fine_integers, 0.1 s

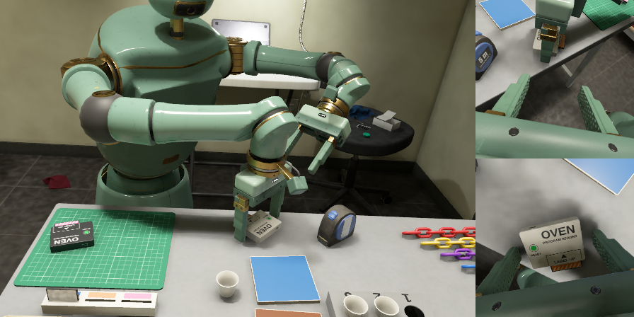R 685 -160 15, 0 0 -100, 9 -100 0, 96. L 652 -14 87, 6 -77 -64, -100 -7 0, 65. Camera 1089 -644 500, -61 63 -49, 68 73 7
68461,-15965,1514,31370,1419,-24,9600,65169,-1378,8697,17615,-16493,8353,6514

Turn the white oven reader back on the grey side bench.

68414,-16030,1525,31370,1420,-38,5600,65170,-1372,8688,17615,-16491,8351,6514
